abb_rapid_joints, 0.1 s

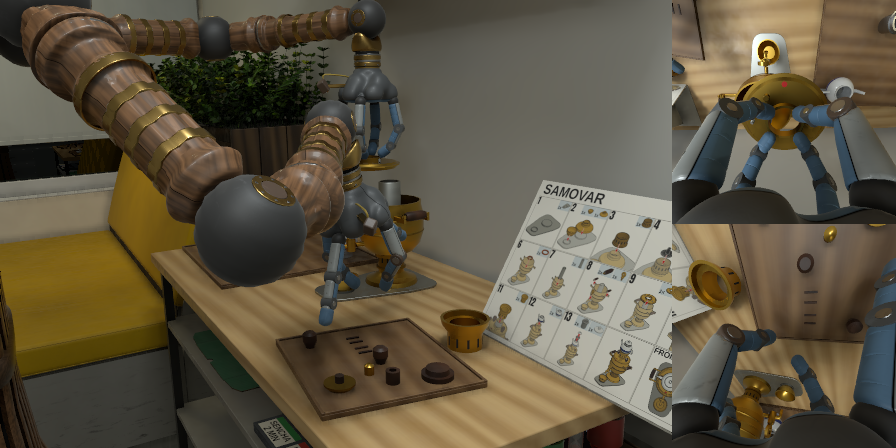R joints 73 57 -101 130 47 -92 -66, 557 -245 114, 25 6 -97, -51 86 -8, 40, tips 0 -29 179, 144 0 159, 0 30 179, -144 0 159. L joints 27 90 -88 87 91 -93 14, 742 67 303, -2 0 -100, -70 72 1, 42, tips 0 30 176, 32 1 177, 0 -32 176, -33 1 177. Torso joints 392. Base. Camera 38 -1150 451, 44 87 -22, 89 -46 -4
T_ROB_R: MoveAbsJ [73.0,56.5,-101.3,130.1,46.6,-92.1,-66.1], vmax, fine, tool0;
T_ROB_R: g_MoveTo 39.6;
T_ROB_R: Set_thumb [0.0,-29.4,179.2];
T_ROB_R: Set_index [144.5,0.3,159.0];
T_ROB_R: Set_middle [-0.2,29.8,178.6];
T_ROB_R: Set_ring [-144.1,0.3,159.3];
T_ROB_L: MoveAbsJ [26.6,90.2,-87.7,86.7,90.6,-92.7,14.4], vmax, fine, tool0;
T_ROB_L: g_MoveTo 42.2;
T_ROB_L: Set_thumb [0.0,30.1,176.1];
T_ROB_L: Set_index [31.9,1.0,177.0];
T_ROB_L: Set_middle [0.4,-31.7,176.5];
T_ROB_L: Set_ring [-33.2,1.1,176.8];
Set_torso [392.2];
Set_base [0.0,0.0,0.0];

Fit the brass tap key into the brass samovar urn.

T_ROB_R: MoveAbsJ [74.9,60.4,-102.1,126.3,54.5,-92.4,-77.1], vmax, fine, tool0;
T_ROB_R: g_MoveTo 39.5;
T_ROB_R: Set_index [145.4,0.3,158.2];
T_ROB_R: Set_middle [-0.2,29.3,179.3];
T_ROB_R: Set_ring [-146.7,0.3,156.8];
T_ROB_L: MoveAbsJ [21.9,90.0,-87.9,81.6,89.9,-92.2,13.9], vmax, fine, tool0;
T_ROB_L: g_MoveTo 27.3;
T_ROB_L: Set_thumb [0.0,24.4,173.2];
T_ROB_L: Set_index [18.3,-0.2,170.5];
T_ROB_L: Set_middle [0.4,-19.4,170.5];
T_ROB_L: Set_ring [-19.8,-0.1,170.8];
Set_base [0.0,0.1,0.0];
